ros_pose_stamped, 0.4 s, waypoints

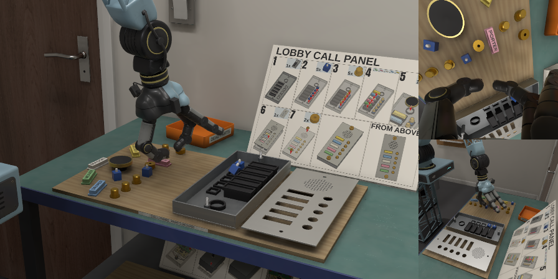R 623 -134 70, 21 -9 -97, 89 -39 23, 17, tips 0 -21 158, 30 123 158, 0 19 160, -30 121 161. Camera -432 -747 557, 84 41 -35, 44 -90 1
pose: {position: {x: 0.6226, y: -0.1344, z: 0.0696}, orientation: {x: 0.832, y: 0.543, z: 0.067, w: 0.096}}
gripper: {position: 0.0166}
thumb: {thumb_x: 0.0000, thumb_y: -0.0213, thumb_z: 0.1583}
index: {index_x: 0.0303, index_y: 0.1234, index_z: 0.1582}
middle: {middle_x: 0.0000, middle_y: 0.0186, middle_z: 0.1600}
ring: {ring_x: -0.0303, ring_y: 0.1206, ring_z: 0.1607}

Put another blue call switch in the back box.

pose: {position: {x: 0.5514, y: -0.0379, z: 0.0542}, orientation: {x: 0.907, y: 0.411, z: 0.036, w: 0.079}}
gripper: {position: 0.0162}
thumb: {thumb_x: 0.0000, thumb_y: -0.0205, thumb_z: 0.1581}
index: {index_x: 0.0303, index_y: 0.1259, index_z: 0.1564}
middle: {middle_x: 0.0000, middle_y: 0.0178, middle_z: 0.1598}
ring: {ring_x: -0.0303, ring_y: 0.1247, ring_z: 0.1568}
